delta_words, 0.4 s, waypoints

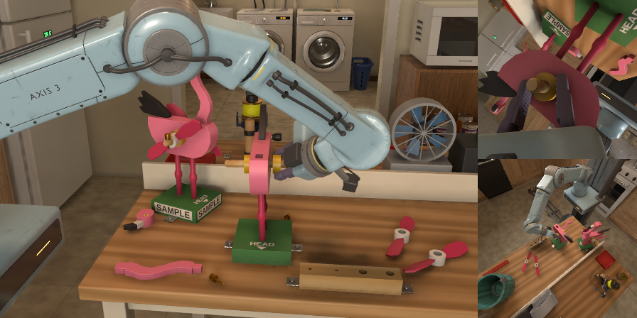R 74 350 816, -56 56 62, -7 71 -70, 34. Base. Camera 518, 0 37 93, 100 1 0

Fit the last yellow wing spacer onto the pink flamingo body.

R left 6 away 1 cw 1 close 12 B500500500
